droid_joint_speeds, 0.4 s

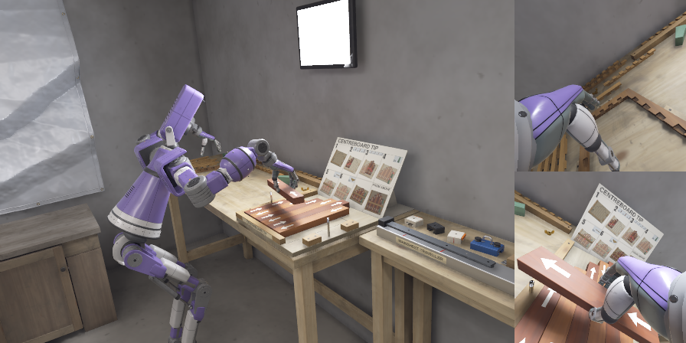R joints 141 103 -86 109 84 -78 16, 410 -506 142, 0 1 -100, 98 -18 0, 42, tips 15 18 125, 21 74 125, 4 75 125, -12 75 122. L joints 137 90 -81 126 82 -80 37, 438 343 151, 0 0 -100, -100 0 0, 96, tips 15 12 123, 21 -106 124, 4 -106 125, -13 -107 122. Torso joints 351. Base. Camera -442 -1888 703, 45 85 -28, 87 -49 -10

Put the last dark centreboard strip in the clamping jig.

[-0.02, -0.13, -0.04, -0.36, -0.64, -0.23, 0.88, 0.73, 0.000, 0.000, 0.000, 0.000, 0.003, 0.000, 0.000, 0.000, 0.000, 0.000, 0.000, 0.000, 0.00, 0.00, 0.00, 0.00, 0.00, 0.00, 0.00, 0.00, 0.000, 0.000, 0.000, 0.000, 0.000, 0.000, 0.000, 0.000, 0.000, 0.000, 0.000, 0.000, 0.001, 0.000, 0.000, 0.000]
